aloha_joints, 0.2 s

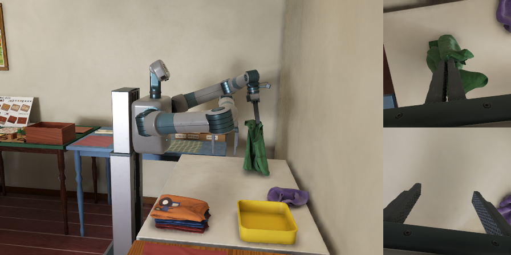R joints 102 35 -85 127 -76 93 3, 450 -123 981, 0 0 -100, 100 0 0, 101. L joints 109 27 -82 95 98 -101 70, 630 105 1103, 19 1 -98, 1 -100 -1, 4. Torso joints 623. Base. Camera 480 -1741 1472, -12 97 -22, 99 13 2
[1.894, 0.464, -1.436, 1.658, 1.704, -1.758, 1.219, 0.03, 1.772, 0.611, -1.486, 2.223, -1.323, 1.631, 0.053, 0.79, 0.623, 0.000, 0.000, 0.000]

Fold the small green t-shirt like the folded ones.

[1.925, 0.447, -1.414, 1.706, 1.731, -1.771, 1.290, 0.02, 1.772, 0.611, -1.486, 2.223, -1.323, 1.631, 0.054, 0.79, 0.623, 0.000, 0.000, 0.000]
